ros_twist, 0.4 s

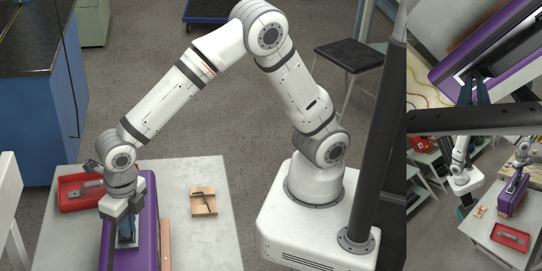R 402 392 975, 0 0 -100, -10 -99 0, 8. Base. Camera -68 1035 1793, 32 -74 -59, -92 -39 -2

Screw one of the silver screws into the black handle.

twist: {linear: {x: 0.009, y: 0.011, z: 0.000}, angular: {x: 0.00, y: 0.00, z: -2.17}}
gripper: {position: 0.000}
cmd_vel: {linear: {x: 0.000, y: 0.000}, angular: {z: 0.000}}
